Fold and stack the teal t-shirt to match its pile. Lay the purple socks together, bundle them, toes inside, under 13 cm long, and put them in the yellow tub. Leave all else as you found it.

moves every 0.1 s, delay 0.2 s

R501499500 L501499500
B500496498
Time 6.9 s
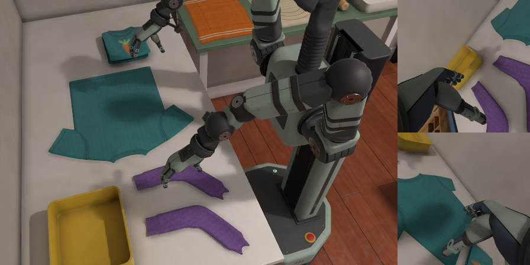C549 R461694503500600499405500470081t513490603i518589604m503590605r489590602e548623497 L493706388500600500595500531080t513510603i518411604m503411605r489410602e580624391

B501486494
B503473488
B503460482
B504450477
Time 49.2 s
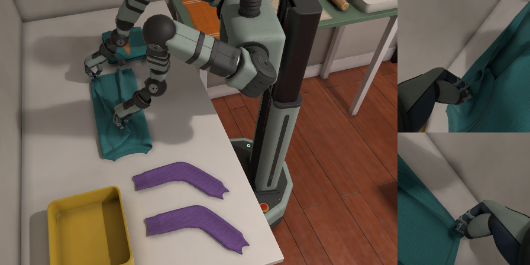C549 R400743527481598494406480471000t513532604i518543606m503539606r490538602e469642541 L437741464480598494593521529000t513467605i518456606m504459604r489462602e480638452

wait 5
R502500500t505537477i497476486m502488492r500502500 Lt505462476i497525487m500509495r500499500
R502500501500500499500t502521490i499489495m501499497r499508501 L502500501501500499500t502479489i499510494m500499498r499492500
R503500501501500498500t500499499i500507499m500511499r499514501 L504500501501500497500t500504498i500492499m499487500r499483501
R504499501501500497500t499489500i499515500m500514500r500515500 L505500500501500496500t499516500i499484500m498484501r499480500
R505500501501500495500t499486500i499515499m501515499r501509499 L506501500502500495500t499519500i499483499m498483501r500486500
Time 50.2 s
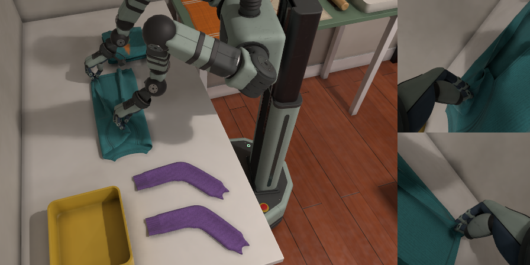C549 R400744528482598495406481471000t513533604i520545606m503544606r489545603e469641541 L438741465483598495594518529000t513466604i518453606m505454604r489454603e480638451

R506500502502500494500t500488501i498510499r501507499 L507501500502500494500t499514501i499489500m499491501r501492499
R507500502502500494500t500496501i499502500m500504500 L508501500502500494500t500505500i500497499
R507500501502500493500r500503500 L509501501502500494500
R507500501502500493500t500501500 L510500501502500494500t500499500i500501500
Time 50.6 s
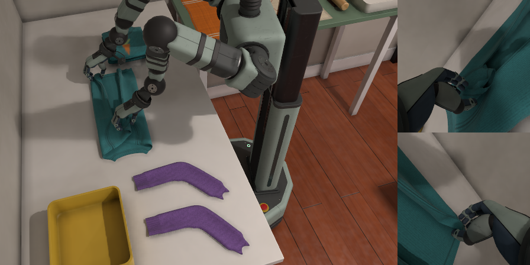C549 R403744528490599497405490470026t513520604i517559605m504558605r490557602e469640541 L440742465491600497595509530032t513483604i517438605m503439605r489439602e481636448

R507500502502500494500 L510500501502500493500
R507500502502500494500 L511500501502500493500
R507500502502500493500 L511500501502500493500
R507500502502500493500 L512500501502500493500
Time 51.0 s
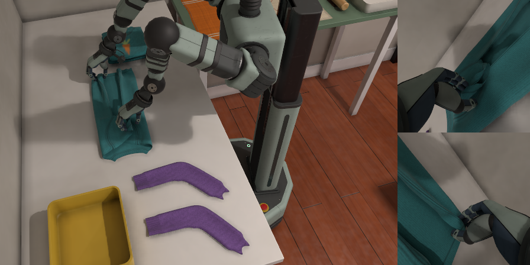C549 R406744529500600500405501470024t513521605i517558605m503558605r490558602e470639541 L445743465501600500595499530031t513482604i517439605m503438605r489439602e483635444

R507500502502500493500 L512500501502500494500
R507500502502500494500 L511500502502500495500e500501491
R507500502502500495500 L511499502501500495500
R507500502 L511500501
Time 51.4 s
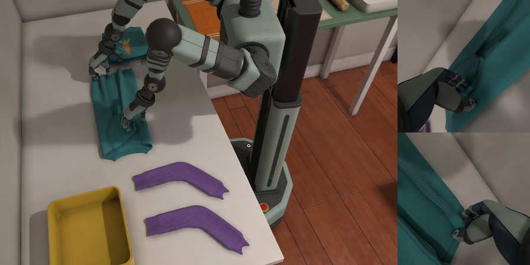C549 R409745530511599503405511470024t513521604i517558605m503558605r490558602e470638541 L450743466510599504595489530031t513482604i517439605m503438605r489439602e484634441

R507499502 L511500502500500499500
R508499502 L512499503
R507499502 L512499503
R507499501 L511499503
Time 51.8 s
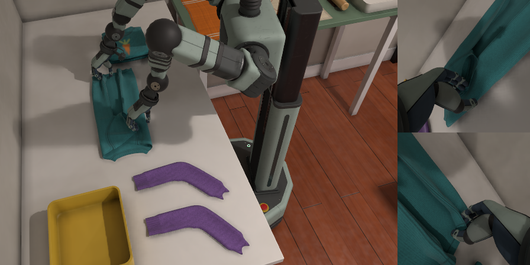C549 R411745531513599504405514471024t513521604i517558605m503558605r490558602e471638540 L454743467513599504594486530031t513482604i517439605m503438605r489439602e484633441

R506499501 L510499502
R505499501 L509499502
R505498501 L507498502
R504494501 L506495502
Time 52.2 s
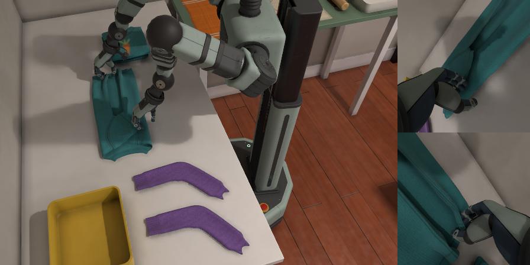C549 R414745531513599504405514470024t513521604i517558605m503558605r490558602e472636540 L459743468513599504594486530031t513482604i517439605m503438605r489439602e484632443

R504490501 L506491501
R504485501 L505486501
R503481501 L505482501
R503478501 L504479501
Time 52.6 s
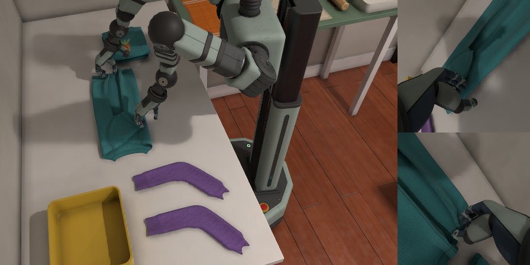C549 R415742532513599504405514470024t513521604i517558605m503558605r490558602e473634540 L460740469513599504594486530031t513482604i517439605m503438605r489439602e485630444

R503477501 L503478501
R502478500 L503480500
R501482500 L502483500
R501488500 L501488500
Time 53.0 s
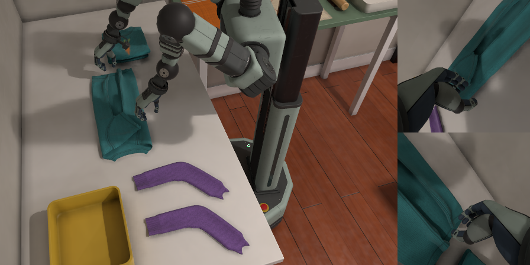C549 R416732532513599504405514470024t513521604i517558605m503558605r490558602e477628541 L462731469513599504594486530031t513482604i517439605m503438605r489439602e491624442

R501493500 L501493500
R501496500
hold
L501499500
